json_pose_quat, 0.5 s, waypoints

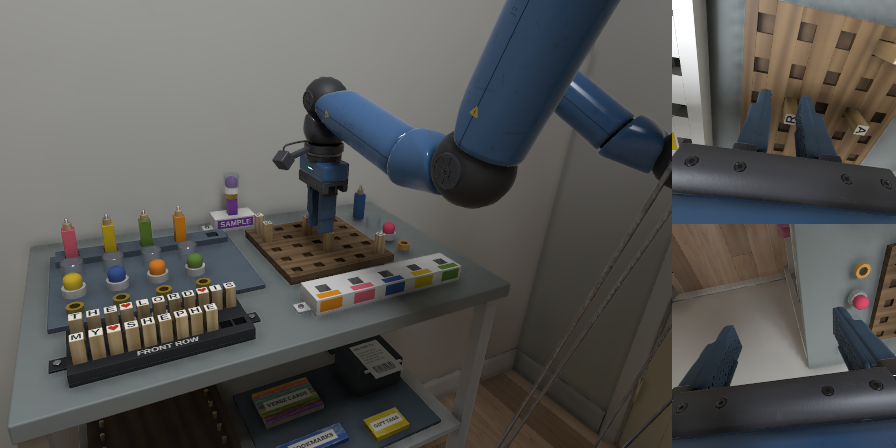R 456 -86 1028, 17 6 -98, -1 100 6, 94. L 505 254 935, 0 0 -100, 100 3 0, 27. Base. Camera -182 630 1255, 79 -47 -38, -49 -87 6
{"right": {"position": [0.456, -0.086, 1.028], "rotation": [0.083, -0.001, 0.996, 0.029], "gripper": 0.094}, "left": {"position": [0.505, 0.254, 0.935], "rotation": [0.001, 0.698, 0.716, -0.002], "gripper": 0.027}, "base": [0.000, 0.000, 0.000]}

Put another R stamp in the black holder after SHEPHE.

{"right": {"position": [0.455, -0.085, 1.028]}, "left": {"position": [0.519, 0.232, 0.926], "rotation": [0.000, 0.697, 0.717, -0.001]}}
